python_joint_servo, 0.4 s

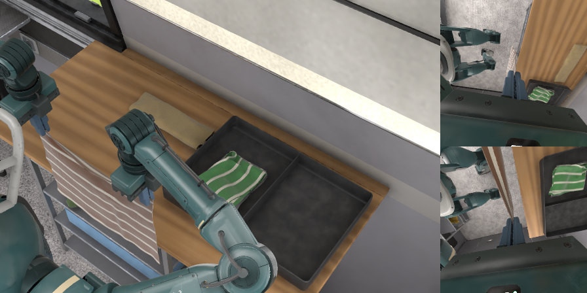R joints 115 45 -77 121 119 -105 -7, 322 -150 307, 4 1 -100, 100 -1 4, 2. L joints 120 45 -83 121 121 -101 -9, 320 148 309, 4 0 -100, 100 0 4, 2. Torso joints 379. Base. Camera -127 -669 1290, 50 38 -78, 60 -80 0
right.servo_j([2.002, 0.780, -1.349, 2.112, 2.085, -1.828, -0.128])
right.gripper.move(0.002)
left.servo_j([2.103, 0.782, -1.453, 2.113, 2.116, -1.770, -0.164])
left.gripper.move(0.002)
torso.move(0.379)
base.move(0.000, 0.000, 0.000)

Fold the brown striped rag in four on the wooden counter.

right.servo_j([2.001, 0.779, -1.350, 2.110, 2.085, -1.828, -0.128])
right.gripper.move(0.000)
left.servo_j([2.102, 0.783, -1.454, 2.111, 2.116, -1.771, -0.165])
left.gripper.move(0.000)
base.move(0.015, 0.025, 0.000)
